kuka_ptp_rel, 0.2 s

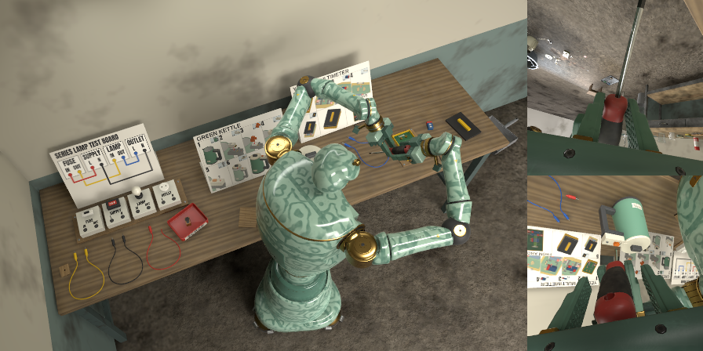R joints 101 30 -71 91 -82 97 106, 428 -13 437, -26 65 -72, -93 -37 0, 62. L joints 103 38 -72 119 118 -78 38, 417 13 415, 23 -63 -74, 93 36 -1, 26. Torso joints 377. Base. Camera -497 -560 1862, 26 45 -85, 83 -55 -3

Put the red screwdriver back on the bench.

R: PTP_REL {A1 2.02, A2 0.91, A3 0.01, A4 -2.64, A5 0.61, A6 3.54, A7 -3.19}
L: GRIP(16.2)
